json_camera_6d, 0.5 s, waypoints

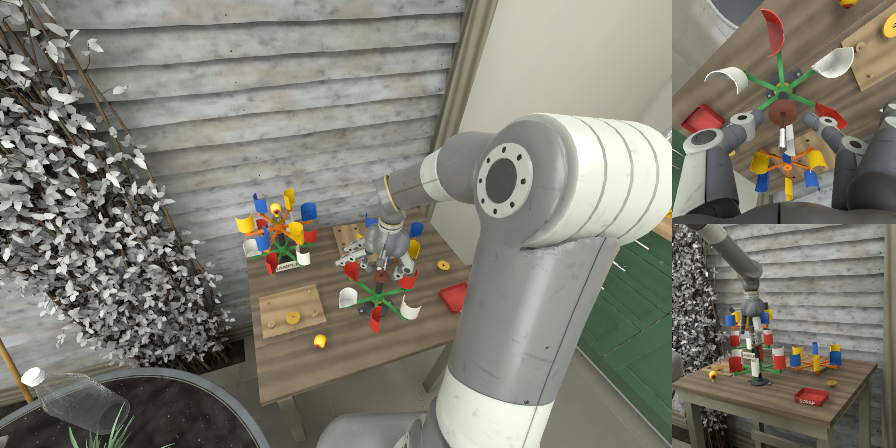R 132 135 805, 0 74 67, -93 -25 27, 52, tips 0 -40 175, 30 125 157, 0 35 178, -30 122 160. Base. Camera 841, 0 -74 -68
{"arm": {"position": [0.132, 0.135, 0.805], "rotation": [-0.373, 0.625, -0.686, -0.928, -0.253, 0.274], "gripper": 0.052, "thumb": [0.000, -0.040, 0.175], "index": [0.030, 0.125, 0.157], "middle": [0.000, 0.035, 0.178], "ring": [-0.030, 0.122, 0.160]}, "base": [0.000, 0.000, 0.000]}

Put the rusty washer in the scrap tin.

{"arm": {"position": [0.132, 0.144, 0.814], "rotation": [-0.371, 0.629, -0.683, -0.928, -0.254, 0.271], "gripper": 0.054, "thumb": [0.000, -0.040, 0.176], "index": [0.030, 0.125, 0.157], "middle": [0.000, 0.038, 0.178], "ring": [-0.030, 0.126, 0.156]}, "base": [0.000, 0.000, 0.000]}
